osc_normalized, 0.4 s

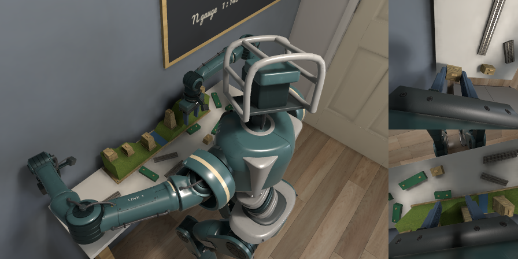R 363 -80 135, 1 0 -100, -3 100 0, 56. L 469 497 82, 1 0 -100, -99 16 -1, 33. Base. Camera -199 566 1034, 42 -51 -75, -74 -67 3

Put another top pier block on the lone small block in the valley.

[-0.345, -0.196, -0.321, 0.000, -0.001, 0.037, -0.02, -0.009, -0.423, 0.379, -0.001, 0.004, 0.079, 1.00, 0.000, 0.000, 0.000]
